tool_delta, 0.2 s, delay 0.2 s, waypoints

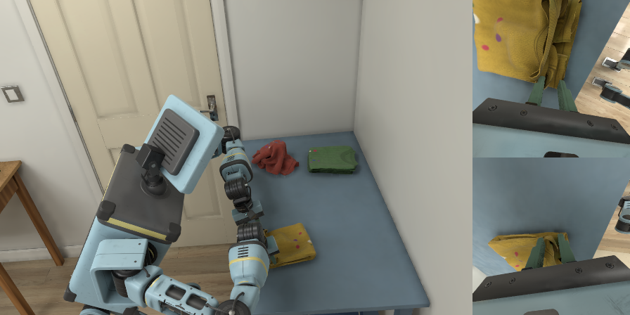R -7 1119 941, 23 95 23, -95 27 -16, 27. L -41 1118 1090, 28 95 -16, -95 26 -15, 26. Base. Camera 1157, -6 57 82, 99 11 0

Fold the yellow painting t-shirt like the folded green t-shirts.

R499497500483501504507 L501497502484499496507 B501500500
